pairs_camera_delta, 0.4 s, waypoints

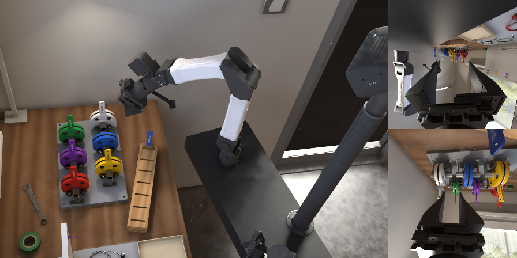R -224 -62 1569, -74 43 52, 2 78 -62, 32. L 123 366 1321, -73 -25 64, -60 68 -42, 75. Camera 1384, 13 -62 -77

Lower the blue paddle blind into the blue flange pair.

R: position x=+74 y=+55 z=-9 rotation rx=-0.7 ry=+4.2 rz=+2.5 | L: position x=+0 y=+0 z=+0
